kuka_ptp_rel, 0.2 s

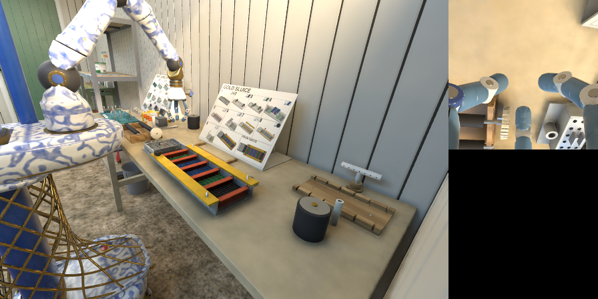R joints 10 30 19 110 -19 45 131, 486 22 97, -3 -7 -100, -35 -93 8, 37, tips 0 -26 147, 23 13 147, -23 13 147. Torso joints 579. Base. Camera 27 -889 348, 60 71 -38, 77 -63 4

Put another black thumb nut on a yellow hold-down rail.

PTP_REL {A1 -0.64, A2 7.79, A3 0.92, A4 -11.71, A5 -2.35, A6 4.70, A7 0.20}
GRIP(36.6)
SET_torso({t1 0.9})
